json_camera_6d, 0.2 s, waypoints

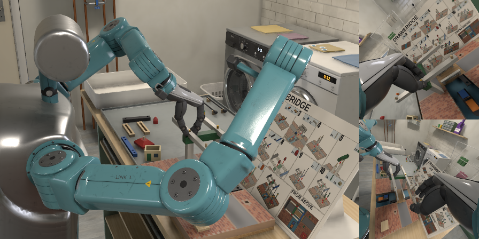R 146 5 959, -36 79 50, 39 -36 85, 30, tips 15 24 124, 21 69 125, 4 69 125. L 29 29 1192, 5 92 39, -90 21 -38, 9, tips 15 -33 124, 22 -56 126, 4 -57 125. Base. Camera 673, 1 -92 -39
{"right": {"position": [0.146, 0.005, 0.959], "rotation": [-0.847, -0.498, 0.185, 0.395, -0.356, 0.847], "gripper": 0.030, "thumb": [0.015, 0.024, 0.124], "index": [0.021, 0.069, 0.125], "middle": [0.004, 0.069, 0.125]}, "left": {"position": [0.029, 0.029, 1.192], "rotation": [0.426, 0.337, -0.840, -0.904, 0.207, -0.375], "gripper": 0.009, "thumb": [0.015, -0.033, 0.124], "index": [0.022, -0.056, 0.126], "middle": [0.004, -0.057, 0.125]}, "base": [0.000, 0.000, 0.000]}

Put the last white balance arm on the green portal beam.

{"right": {"position": [0.146, 0.006, 0.959], "rotation": [-0.847, -0.498, 0.185, 0.395, -0.356, 0.847], "gripper": 0.029, "thumb": [0.015, 0.024, 0.124], "index": [0.021, 0.069, 0.125], "middle": [0.004, 0.069, 0.125]}, "left": {"position": [0.029, 0.029, 1.193], "rotation": [0.426, 0.337, -0.840, -0.904, 0.206, -0.375], "gripper": 0.010, "thumb": [0.015, -0.032, 0.124], "index": [0.022, -0.057, 0.126], "middle": [0.004, -0.058, 0.125]}, "base": [0.000, 0.000, 0.000]}
